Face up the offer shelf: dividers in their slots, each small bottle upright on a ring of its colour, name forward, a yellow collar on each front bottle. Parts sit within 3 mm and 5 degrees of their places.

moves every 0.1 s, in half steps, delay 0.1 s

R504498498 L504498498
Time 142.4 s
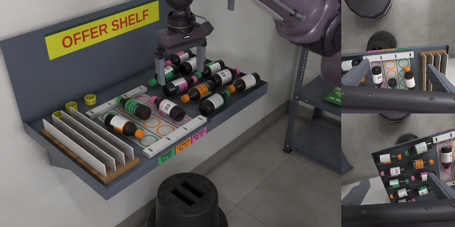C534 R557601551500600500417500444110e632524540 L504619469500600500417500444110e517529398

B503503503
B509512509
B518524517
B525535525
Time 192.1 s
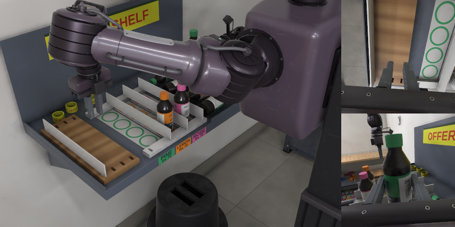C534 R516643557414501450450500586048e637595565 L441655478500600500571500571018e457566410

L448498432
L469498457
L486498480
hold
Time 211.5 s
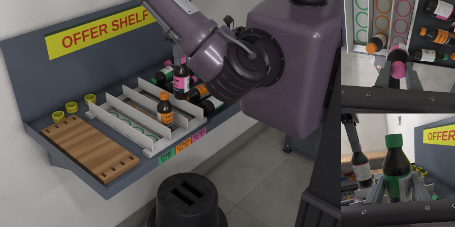C534 R516643557414501450450500586048e637595565 L505632515500600500559500581026e478543447

L501498497502412499500e501500502
L500498496502410499500
L500496496500410500500e504498503
L501498497500410500500e506496504
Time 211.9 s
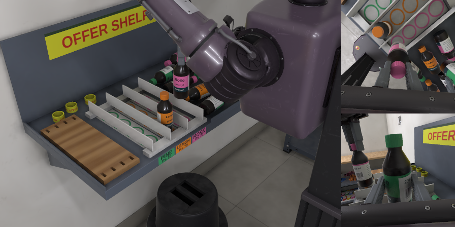C534 R516643557414501450450500586048e637595565 L505631515500600500494500600026e477544447

L501500497500412500500
L501510497499414498500e499506507
L499534498501426497500e497510512
L500560496500444500500e487530519
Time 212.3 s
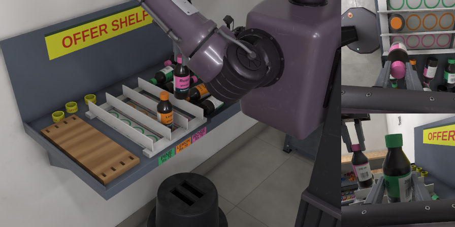C534 R516643557414501450450500586048e637595565 L505633515501600500433500574026e477544447

L502578495500468500500e484544527
L500580496500488500500e482552528
L500556496
L501530497
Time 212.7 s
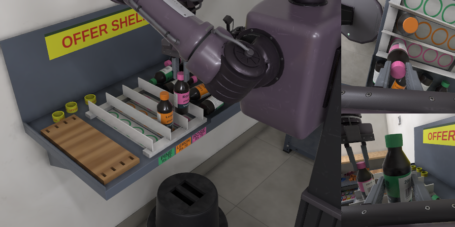C534 R516643557413501450450500587048e637595565 L505649515500600500415500553026e474552452

L503510496
L502500495
hold
L498496496500498500500
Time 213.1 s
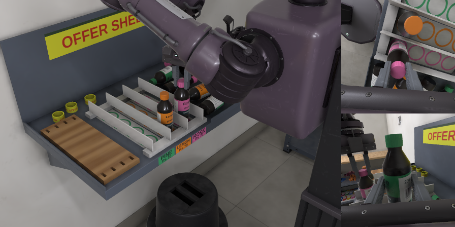C534 R516643557414501450450500586048e637595565 L506653515501600500415500553026e473555453

hold
hold
L500500496
L498504496
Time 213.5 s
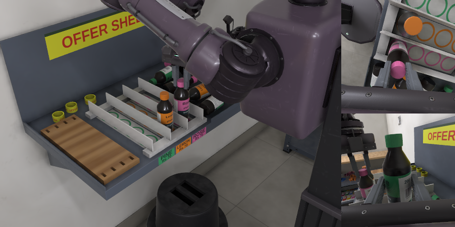C534 R516643557414501450450500586048e637595565 L505653515501600500414500552026e473555453

L498510496
L500512496
L500508496
L501504497502500499516
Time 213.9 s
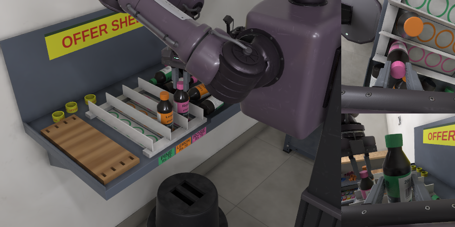C534 R516643557414501450450500586048e637595565 L505655515500600500414500552026e473556454

L501502497
hold
L501502497500500500500
hold
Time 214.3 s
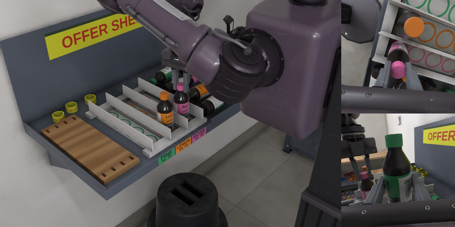C534 R516643557414501450450500586048e637595565 L505656515501600501414500552026e472557454

hold
hold
hold
hold
L500488496
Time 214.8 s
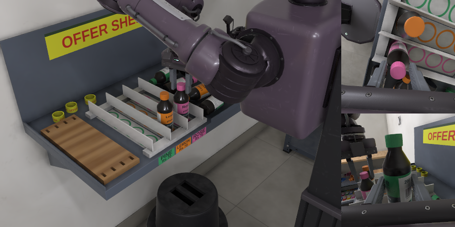C534 R516643557414501450450500586048e637595565 L505656515501600500414500552042e472557454

L500472496
L501442497500504500500
L499416498500508500500
R497496488 L501400506500516500500e526448485
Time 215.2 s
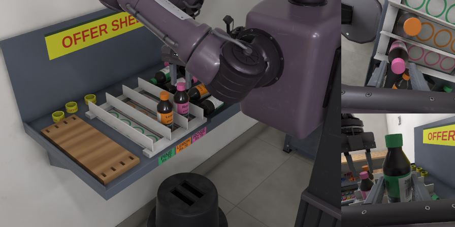C534 R516643557414501450450500586048e637595565 L505650515501600500415500553042e473554452

R491494477 L504394518498526501500e548432493
R480488454 L507394543498532501500e572430512
R471486434 L508400567500532500500e583446534
R467486425 L508424578500530500500
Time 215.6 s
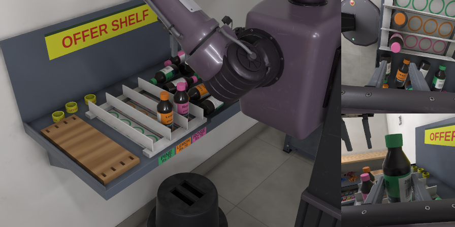C534 R514642552413501450450500587048e636595565 L506627521501600500426501567042e482540450

R466486430 L508450574500528500500
R476488449 L504476551501520502500
R488492470 L501492526501512502500
R497496484 L501500506
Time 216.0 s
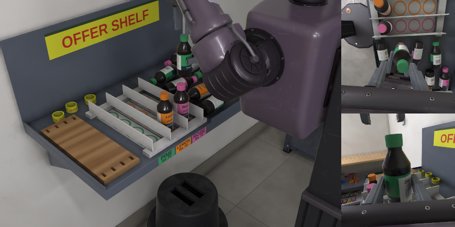C534 R507640539413501450450500587048e632595567 L507615537500600499441501580042e498536460

R500496491 L501500497
hold
hold
hold
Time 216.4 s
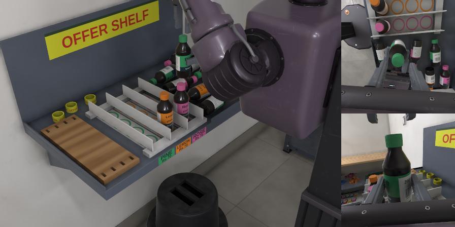C534 R506639537414501450450500586048e632595567 L507615538500600499442500582042e499536461

hold
hold
hold
R499498498
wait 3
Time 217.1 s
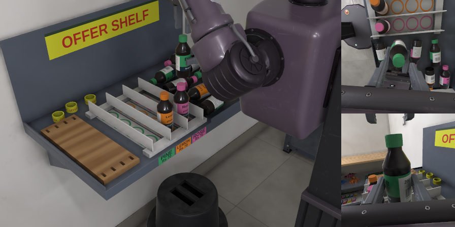C534 R506640538413501450450500587048e632595567 L507615538500600499442500582042e499536461

L499504498
L499514498
L498528496
L498538496
R500498496 L500536496
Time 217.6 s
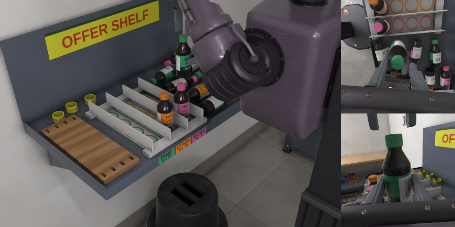C534 R506640537414501450450500586048e632595567 L507618538500600499442500582042e498538462

L500526496
L500512496
hold
hold
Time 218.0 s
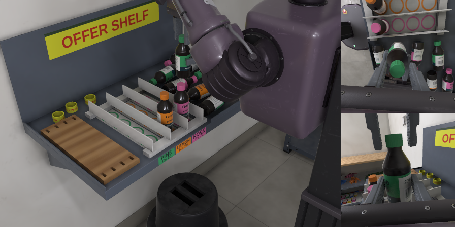C534 R506640537414501450450500586048e632595567 L507625538500600499442500582042e495540463

L500500496500500500478
hold
hold
L501500497
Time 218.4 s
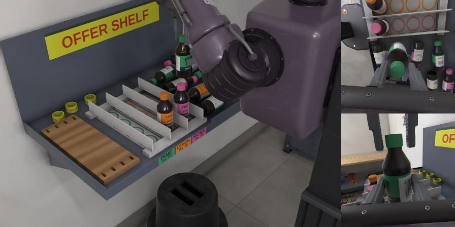C534 R506640537414501450450500586048e632595567 L507625538500600499442501582031e495540463

hold
R502496495501500502504
L500500496502500499492
hold
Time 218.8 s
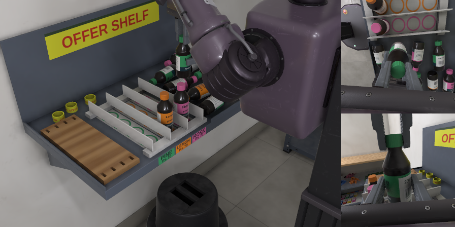C534 R506640538413501450450501587048e632595567 L507625538500600499443501582025e495541463

R500496496
hold
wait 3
R500496496501500502517
hold
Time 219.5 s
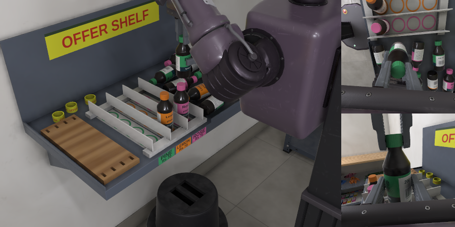C534 R506640537413501450450500587048e632595567 L507625538500600499443501582025e495541463

hold
hold
L501496497
hold
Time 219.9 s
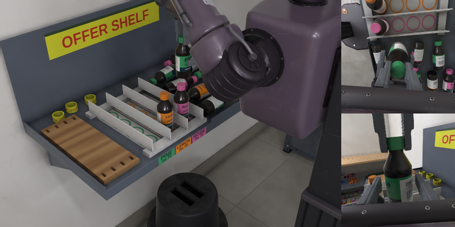C534 R506639537413500450450500587065e632595567 L507625538500600500442500582025e495541463

R506500499 L495496494
R513500505 L485498492
R525500510 L460498486
R537498518501500497500 L428498479500502500500
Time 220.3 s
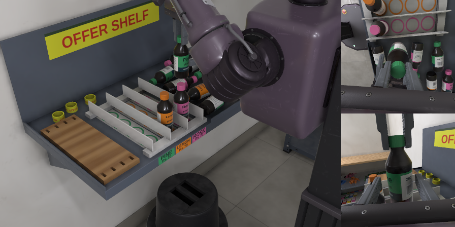C534 R508640538413500450450500587065e633595566 L505625538500600500443500582026e494541462

R529498519509500491500 L406496474e481496478
R508500516522502481500 L396496472501502502500
R486500522535502470500 L393496471501504502500
R471498541545502459500 L392496469
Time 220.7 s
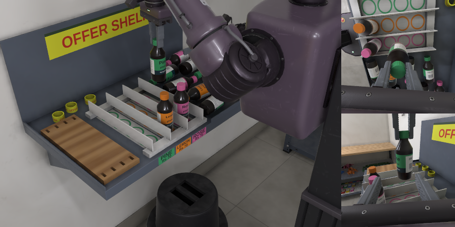C534 R513640543414515452451495587065e640592564 L484625533500600500444500583026e489540457

R460500555550502452493e445440520 L391498472500502500500
R459506562554500450500 L392498474e478520500
R459524564553496448500 L396508472501502502500e473530504
R460548565550494447500 L400526472e473536508
